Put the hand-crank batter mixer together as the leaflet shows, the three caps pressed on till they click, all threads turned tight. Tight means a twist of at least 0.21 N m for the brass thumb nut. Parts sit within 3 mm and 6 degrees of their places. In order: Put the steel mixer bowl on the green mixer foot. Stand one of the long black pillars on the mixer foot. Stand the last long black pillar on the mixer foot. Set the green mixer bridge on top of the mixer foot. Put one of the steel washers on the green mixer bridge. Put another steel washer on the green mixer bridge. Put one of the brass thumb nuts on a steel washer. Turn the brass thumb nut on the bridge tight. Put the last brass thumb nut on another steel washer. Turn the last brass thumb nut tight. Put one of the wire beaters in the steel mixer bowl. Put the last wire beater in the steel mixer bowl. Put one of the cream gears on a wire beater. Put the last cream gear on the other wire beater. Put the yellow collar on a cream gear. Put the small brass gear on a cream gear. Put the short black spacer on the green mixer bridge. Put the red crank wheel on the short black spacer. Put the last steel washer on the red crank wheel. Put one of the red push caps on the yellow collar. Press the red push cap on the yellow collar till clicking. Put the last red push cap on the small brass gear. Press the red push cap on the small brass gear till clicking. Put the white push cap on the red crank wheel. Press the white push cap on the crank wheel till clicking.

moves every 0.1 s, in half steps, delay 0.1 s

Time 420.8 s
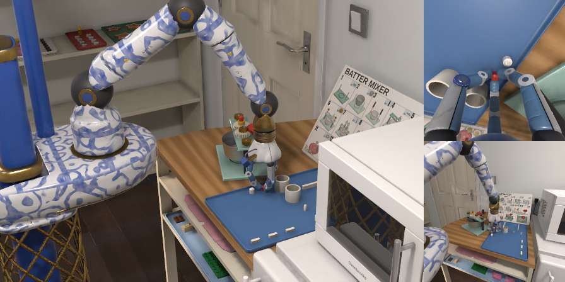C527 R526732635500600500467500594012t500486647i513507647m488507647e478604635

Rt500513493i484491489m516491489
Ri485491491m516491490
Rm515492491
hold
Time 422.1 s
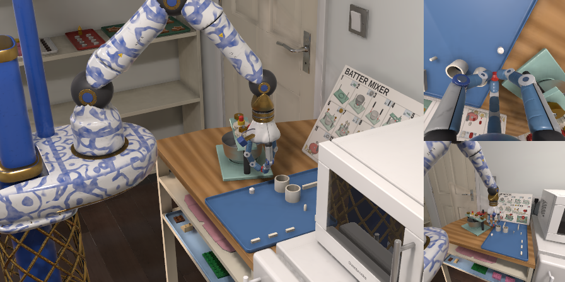C527 R525716638500600500475500597009t500488646i512507646m489506646e468594637

R483430557500534500500
R482438561500536502500
R480442562502536502500
R480444564502536500500
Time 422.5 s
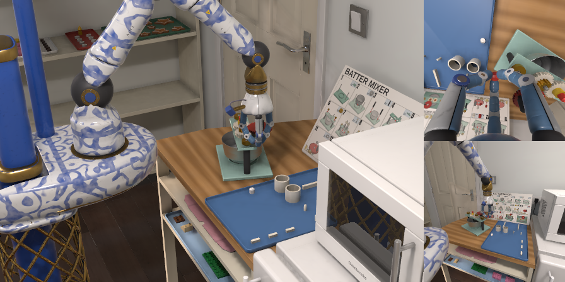C527 R521700649501600500499500600009t500488646i512507646m489506646e458586644

R479446570500534500500
R477450576500534500500
R479470576502530500500
R480494566502522500500i485490491m515493491
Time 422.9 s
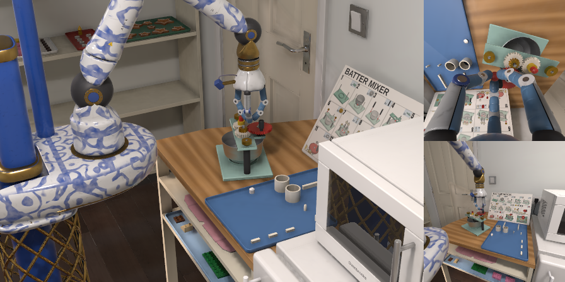C527 R516689664501600499524500597009t500488646i512507646m489506646e450582649

R488522541502514502500
R494538518
R500536502500502500500
R500524500
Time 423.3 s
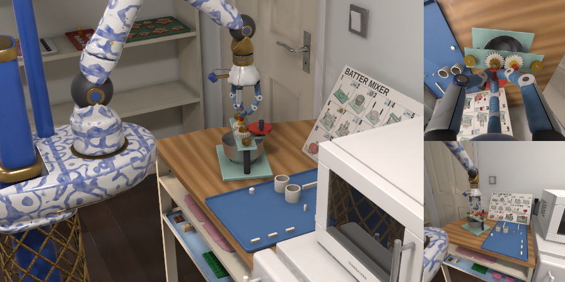C527 R513692673500600500536500593009t500488646i512506646m490506646e450582653

R500510500
hold
hold
hold
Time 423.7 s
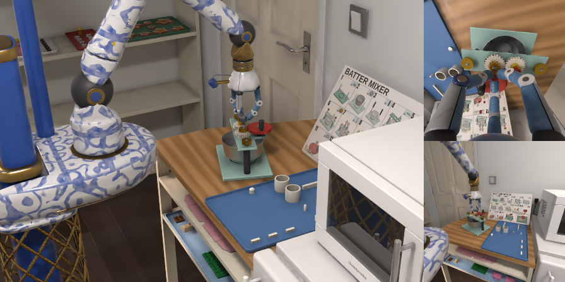C527 R513695673500600500536500593009t500488646i512506646m490506646e451583654

hold
R498504498502500502500
R496508498504500502500
R496512496
R496510498502500502500
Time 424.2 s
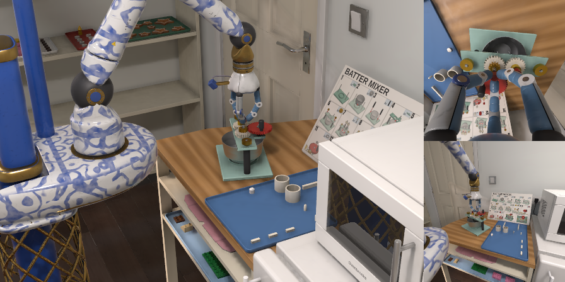C527 R513696673499600501536499593009t500488646i512506646m490506646e452584653

R496508500
R498504500
R500504500
R500504500
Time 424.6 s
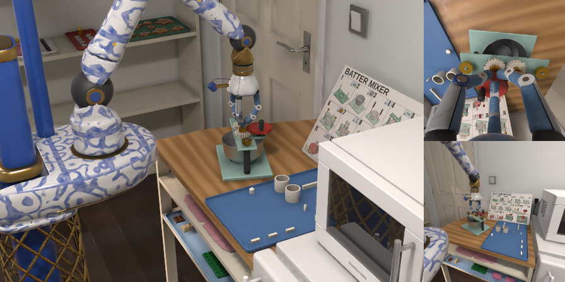C527 R512698672498600502536499593009t500488646i512506646m490506646e453584653

R500504500
R500506500
R500506500
R500506500
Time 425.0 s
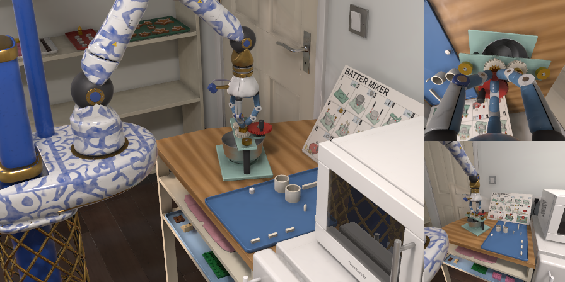C527 R512699672498600502536499593009t500488646i512506646m490506646e453584653

R500504500
hold
hold
hold
R500500500t500518490i477487484m523488485
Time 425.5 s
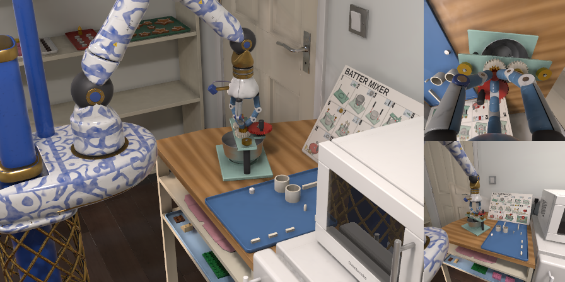C527 R512700672498600502536499593009t500488646i512506646m490506646e454585653

R500502500t500517490i478488485m521489485
Rt500506497i492496496m507496496
Rt500499500i501500500m499500500
Rt500498500m499501500
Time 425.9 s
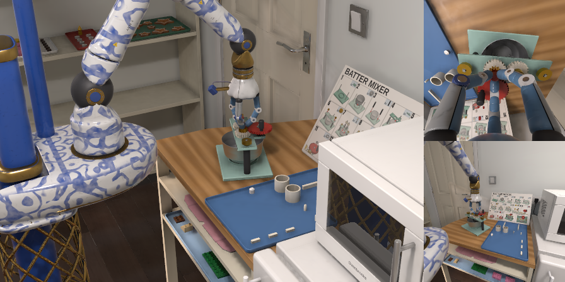C527 R513700672498600502536499593010t500488646i512507646m489506646e454585653

Rt500498500i502500500m499501500
Rt500498500i502501500m498501500
Rt500497500i502501500m498501500
Rt500498500
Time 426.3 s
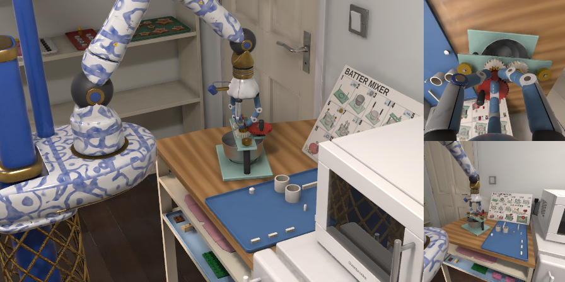C527 R512700672498600502536499593015t500485646i515508646m487508646e454585653

Rt500498500i501501500m498501500
Rt500498500m498501500
hold
R500494500m498501500
R498488500500500498500
R498484500
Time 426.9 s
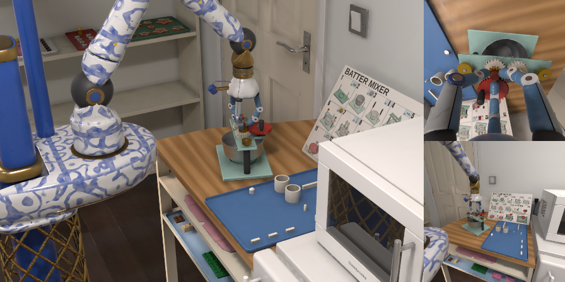C527 R513699673499600502536499593021t500481646i516509646m484509646e454585653

R498484500500500498500
R500486502500500498500
R498488502
hold
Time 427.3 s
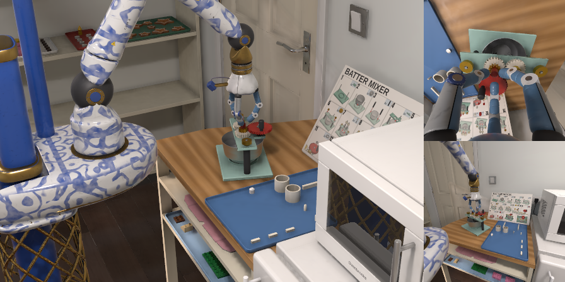C527 R512696673500600502536498593021t500481646i516509646m484510646e451583653

hold
hold
Rt500504500i496498500m503498500
hold
Ri496498500
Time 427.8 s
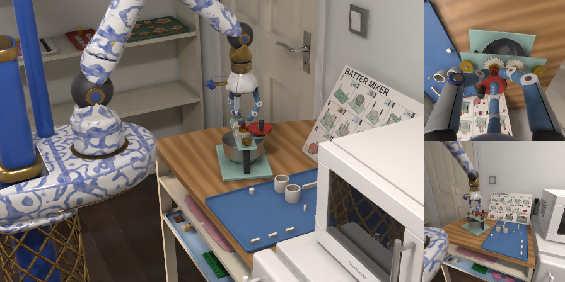C527 R512696673500600502536498593018t500483646i515508647m485509646e451583653

Rt500504500i496498500m503498500
Ri496498500m503498500
Rt500504501i496498500m503498501
Rt500504501i495498500m504498501
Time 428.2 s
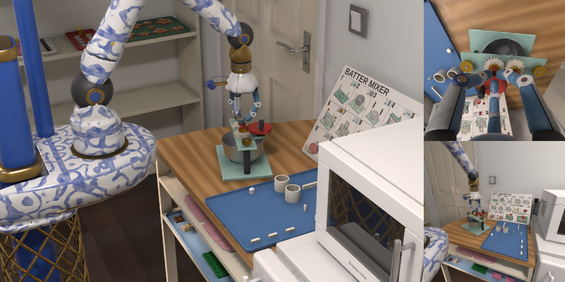C527 R512696673500600502536498593009t500488646i510506647m488507646e451583653

Rt500504500i495498500m504498500
Rt500506500i495497500m505497500
Rt500505500m505497500
R500502500t500503499i498499499m503498499
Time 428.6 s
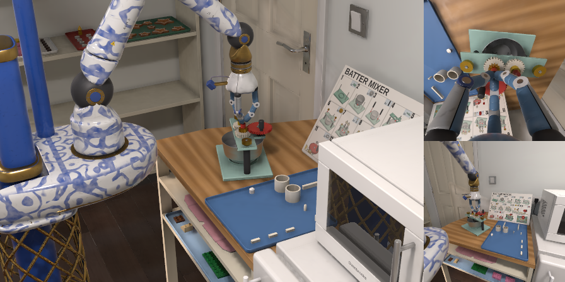C527 R512696673500600502536498593001t500492647i506504648m492505647e451583653

R500506500t500505497i493495496m507496496
R500508500t500506497
R500510500
R500510500t500508496i490494494m509495495
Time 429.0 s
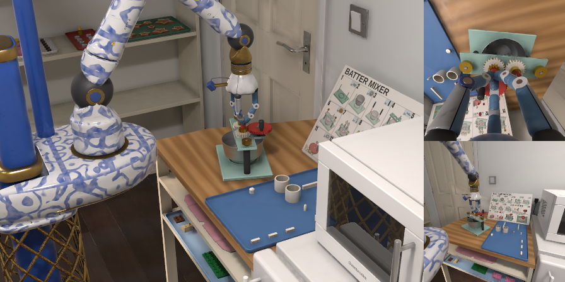C527 R512697673500600502536498593000t500493647i506504648m493504647e451583653

R500514498
R500516498
R498518498
R498518498
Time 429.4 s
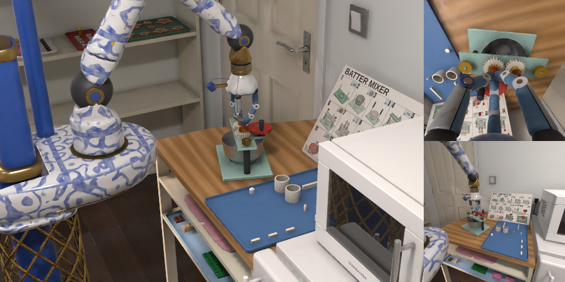C527 R512697673501600502536497593000t500493647i506504647m493504647e452583653

hold
hold
R498512498
R498506498
R500500498
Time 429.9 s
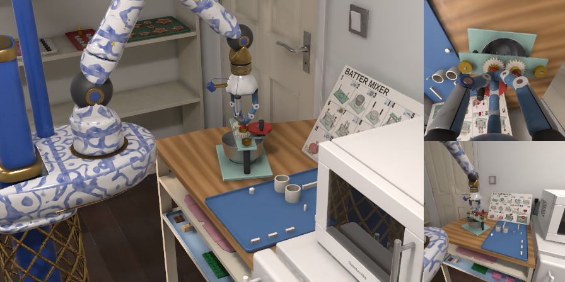C527 R512697673501600502536497593000t500493647i506504647m493504647e452583653

R500494498t500507497i490494495
Rt500502498i495496497m505497497
Rt500494499i504502498m496502498
Rt500489499i510505499m491505499
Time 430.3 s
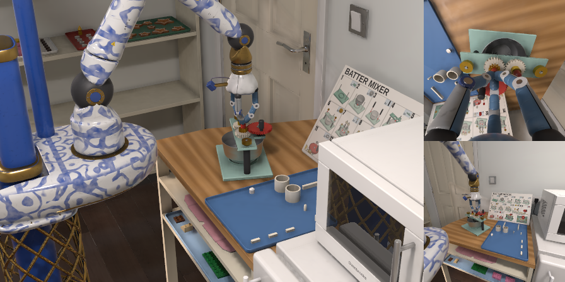C527 R512696673500600502536498593000t500493647i506504648m493504647e451583653

Rt500489500i510506500m491506500
hold
Rm497502501
hold
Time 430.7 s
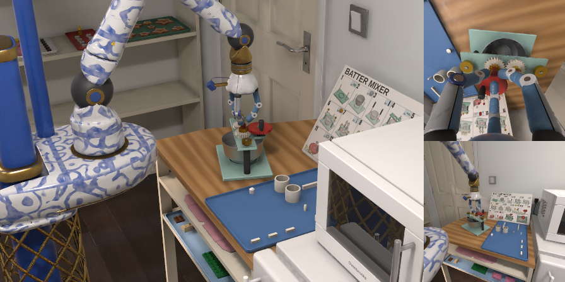C527 R512696673500600502536498593019t500482647i515509647m485509646e451583653

hold
R500504500
R500508500
R500512502
R500512502
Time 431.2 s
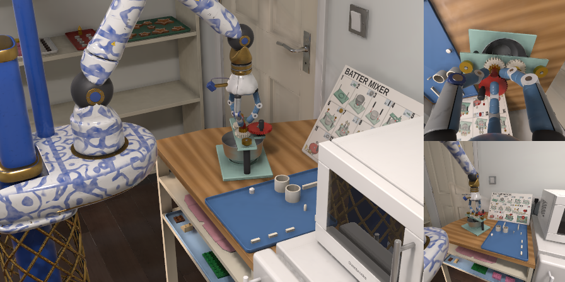C527 R512697673500600502536498593022t500481647i516510647m484509647e452583653

R498512500
R498510498
hold
hold
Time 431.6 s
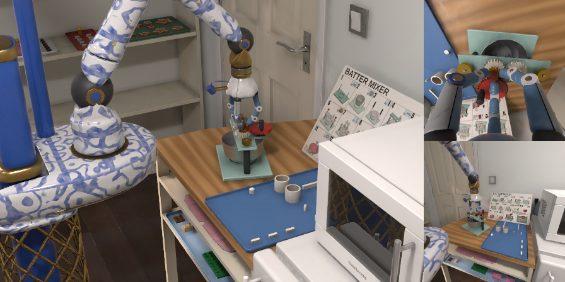C527 R512700673500600502536498593022t500481647i516510647m484509647e453584653

Rt500503500i497498500m503498500
Rt500505500i495497500m505497500
Rt500505500
Rt500505500i495497500m505497500
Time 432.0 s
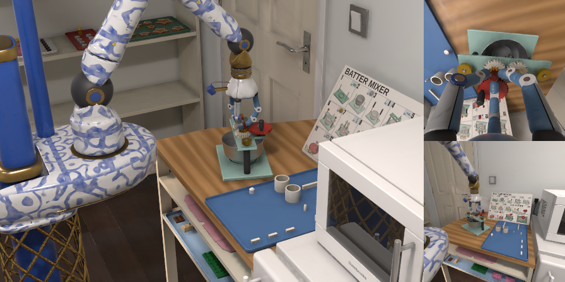C527 R512700673500600502536498593015t500484647i513508647m486508647e453584653

R500500500t500505500i494497499m500500499
Rt500503500i499499499m500500499
Rt500503498i494497497m507496497
Rt500505497i492495495m511494495
hold
Rm509495496
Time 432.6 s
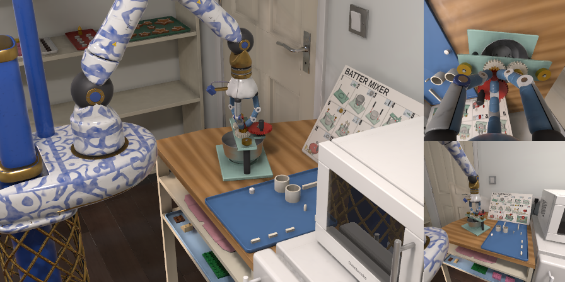C527 R512700673500600502536498593011t500487647i511507647m488507647e453584653

Rm508495496
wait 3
R500498500
R500496500
R500494500
hold
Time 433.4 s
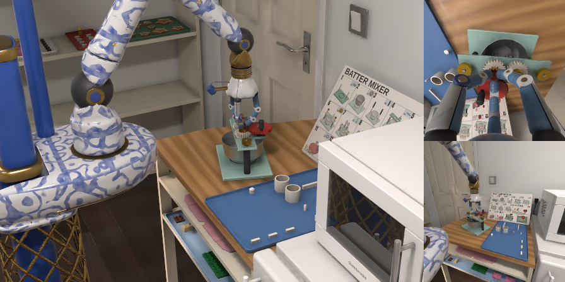C527 R512700673500600502536498593010t500487647i511506647m488507647e453584653

hold
R500498500
hold
hold
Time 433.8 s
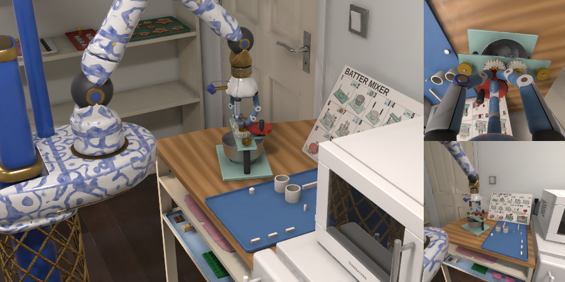C527 R512699673500600502536498593010t500487647i511506647m488507647e453584653

hold
R500502500
R500506500t500504498i494497497m506497497
Rt500501499i498499499m502499499
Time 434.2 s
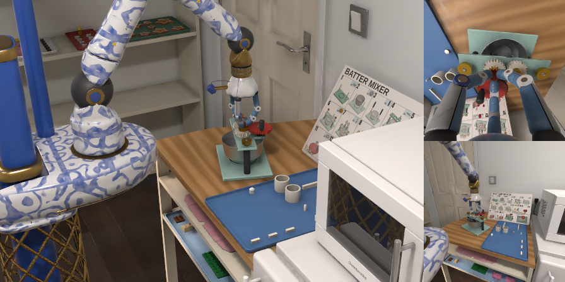C527 R512699673500600502536498593010t500487647i511506647m488507647e453584653

Rt500499500i501500500m499500500
Rt500499500i501501500m499501500
Rt500498500i502501500m498501500
Rt500498500i502501500m498501500
Rt500495500i504503500m496502500
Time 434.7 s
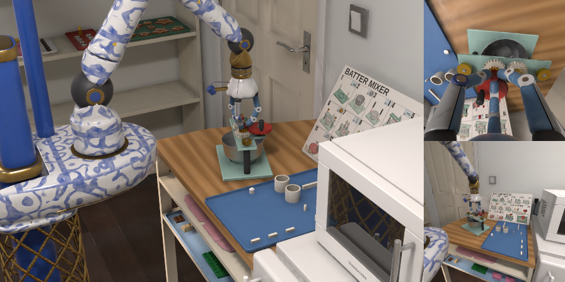C527 R512700673500600502536498593015t500485647i513507647m486508647e453584653

Rt500496500m498502500
Rt500498500
hold
Ri500500499m500500499
hold
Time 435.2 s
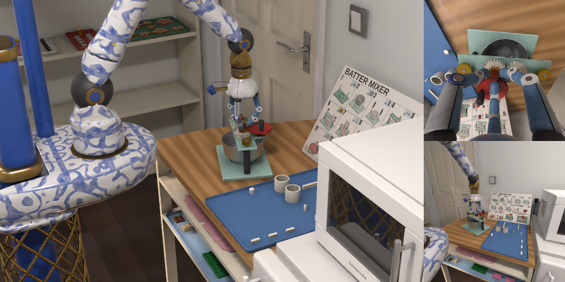C527 R512700673500600502536498593022t500481647i516510646m484510646e453584653

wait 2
R500484500
R500468498
R499454486498494500500
R503452470498486500500
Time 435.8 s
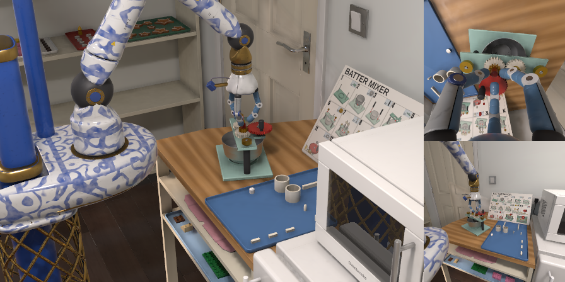C527 R512696672500600502535498594022t500481647i516510646m484510646e451583653

R506476442500476500500
R508508418500468500500e504500476
R508532412498462502500
R507540422498460502500
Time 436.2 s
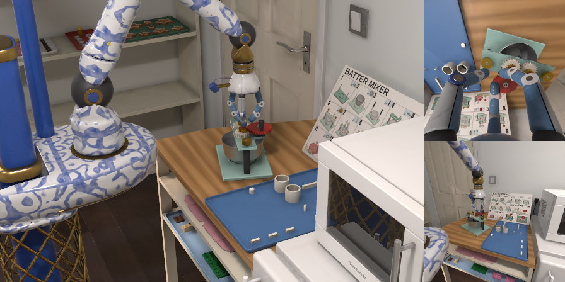C527 R514693659501600502517498599022t500481647i516510646m484510646e449581648

R507542428498460500500
R507546430498460500500
R506550432498460500500
R506558434498462500500
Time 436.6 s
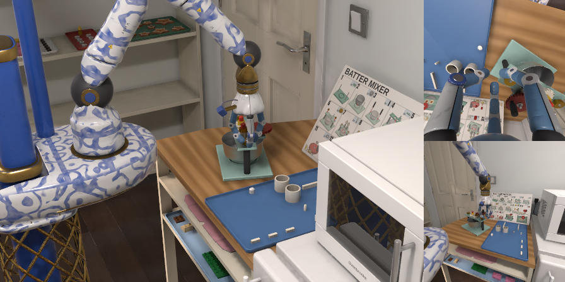C527 R515702644500600501488499599022t500481647i516510646m484510646e455584642

R504566442498466500500
R503572452498470500500
R503568472500480498500
R501558488500490498500
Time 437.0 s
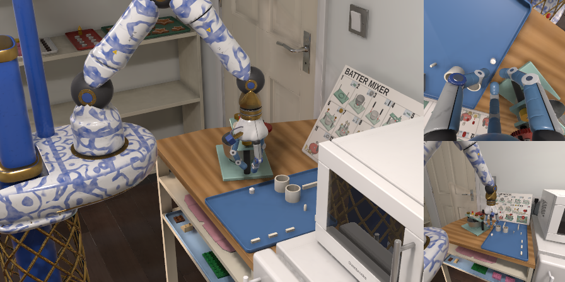C527 R516716633499600500465499594022t500481647i516510646m484510646e464590635

R500540498
R500524500
R500510500
hold
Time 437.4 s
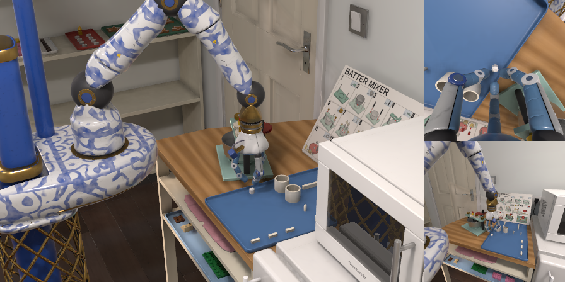C527 R516724632500600500463500593022t500481647i516510646m484510646e469595634

R500500502
hold
hold
R500500500500498500500
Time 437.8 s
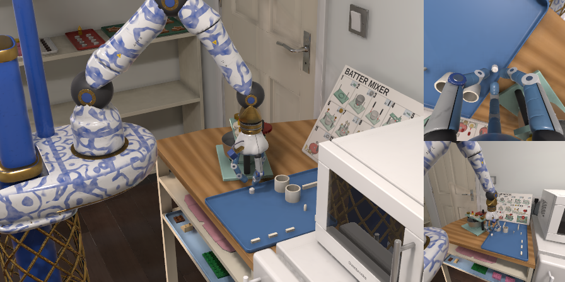C527 R517724633500600500463500593022t500481647i516510646m484510646e469595634

hold
hold
R500508498
R500516498
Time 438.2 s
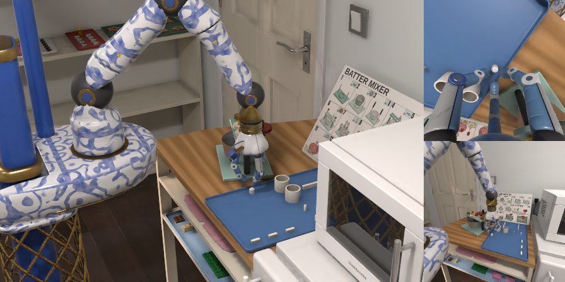C527 R517724633500600500462500592022t500481647i516510646m484510646e469595634

R500524498
R500528498
R500526498
R500520500
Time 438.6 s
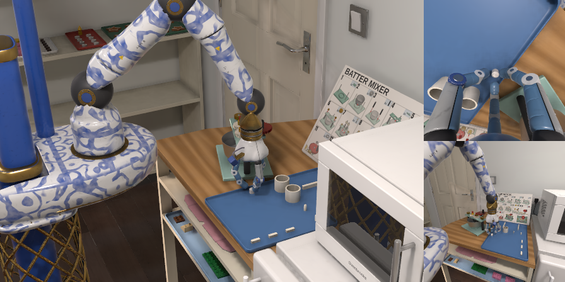C527 R517730632500600500462500592022t500481647i516510646m484510646e472598633

R498514500
R500510500
hold
hold
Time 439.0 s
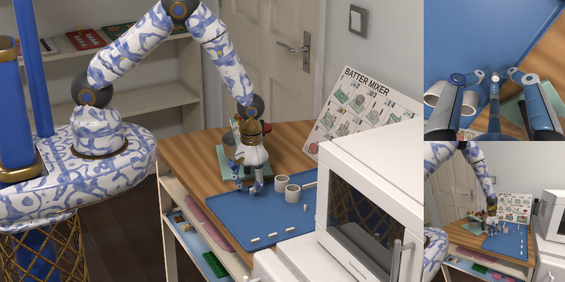C527 R517732632500600500462500593022t500481647i516510646m484510646e474600633

Rt500503500i498499500m502499500
Rt500506500i496498500m504498500
hold
Rt500506500i496497500m504497500
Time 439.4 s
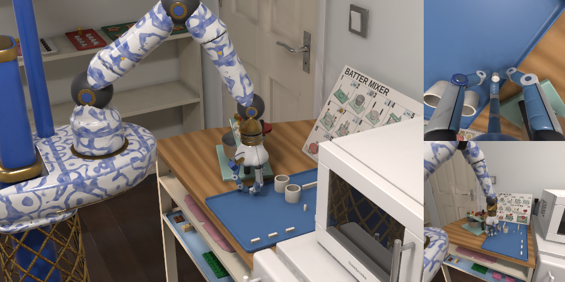C527 R517732632500600500462500592016t500485647i514509646m486509646e474600633

Rt500506500i496497500m504497500
Rt500504500i500500499m499500500
Rt500505497i493497496m506497496
Rt500509494i487493492m513493492
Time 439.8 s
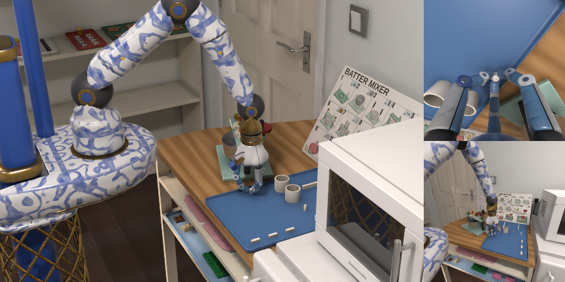C527 R517732632500600500462500592012t500489648i513508647m486508647e474600633

Rt500512492i483490490m518490489
hold
Rt500511494
hold
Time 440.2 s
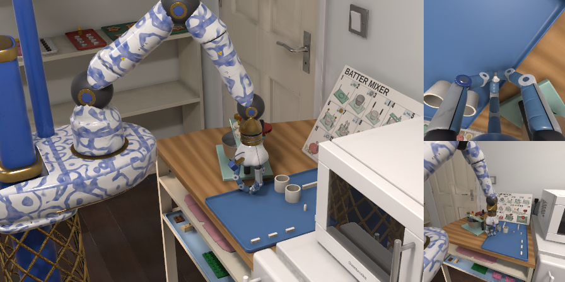C527 R517732632500600500462500592009t500490646i512507646m488507646e474600633

hold
R500488500
R500474500
R498456500500504500500
R500444504500508500500
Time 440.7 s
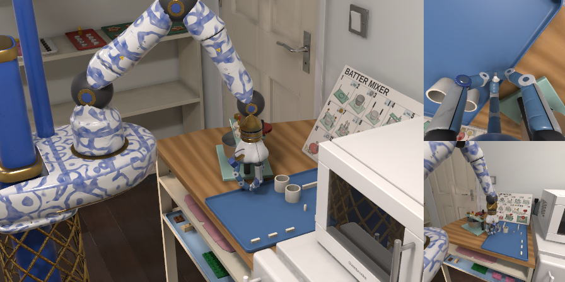C527 R517729632500600500462500593009t500490646i512507646m488507646e473599633

R503428512500522500500
R508416525500538500500
R510414541500552500500i484492491m517492491
R511418553500562500500
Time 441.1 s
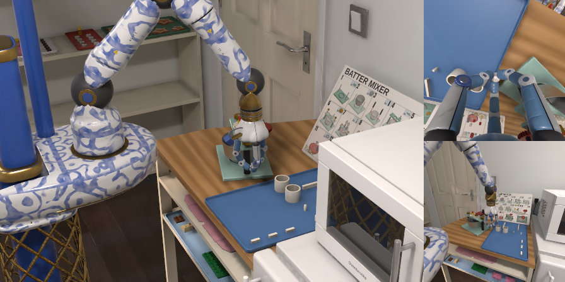C527 R517713636501600500481500598009t500490646i512507646m488507646e464591636

R514426564500568500500
R516432568500570500500
R517438572502572502500
R517442574502572500500
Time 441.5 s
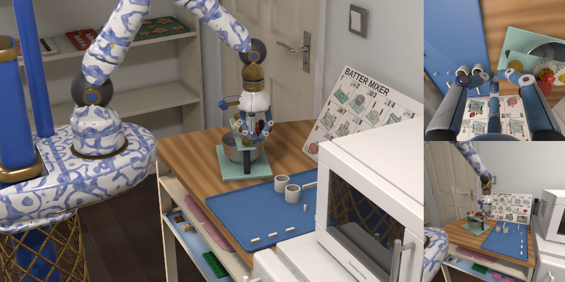C527 R520698649501600500530500596009t500490646i512507646m488507646e456585645

R519446578500568500500
R518450582500564500500t500510495m518492490
R517472578500554500500
R516498568502542500500
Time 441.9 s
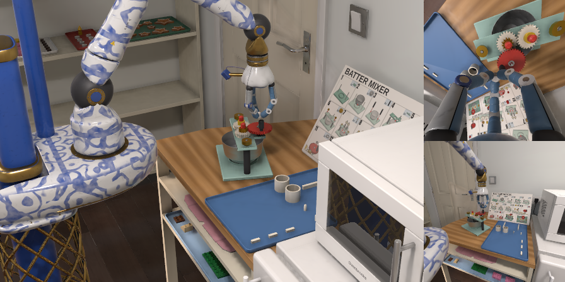C527 R523687666500600500570500571009t500490646i512507646m488507646e454585653

R510524541502526500500
R504538516502514498500
R500536502e511510513
R500522500
